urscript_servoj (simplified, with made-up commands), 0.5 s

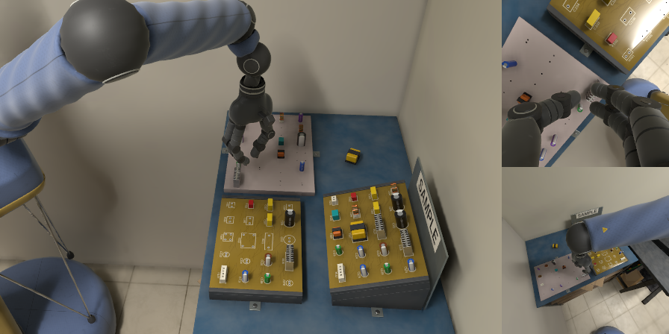R joints -4 127 -3 119 -67 29 -39, 516 -608 100, -7 0 -100, -96 29 6, 13, tips 0 -18 177, 15 17 178, -15 17 178. Torso joints 549. Base. Camera -195 -1270 928, 55 50 -67, 68 -73 0
servoj([-0.0701, 2.2118, -0.0609, 2.0763, -1.1764, 0.5117, -0.6855])
rq_move(233)
set_thumb([0.000, -0.018, 0.177])
set_index([0.015, 0.017, 0.178])
set_middle([-0.015, 0.017, 0.178])
set_torso([0.549])
set_base([0.000, 0.000, 0.0000])

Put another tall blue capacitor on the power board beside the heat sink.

servoj([-0.3277, 2.2973, 0.2098, 2.0435, -1.0919, 0.5300, -0.3659])
rq_move(232)
set_thumb([0.000, -0.019, 0.177])
set_index([0.015, 0.017, 0.179])
set_middle([-0.015, 0.018, 0.179])
set_base([0.000, 0.000, 0.0002])
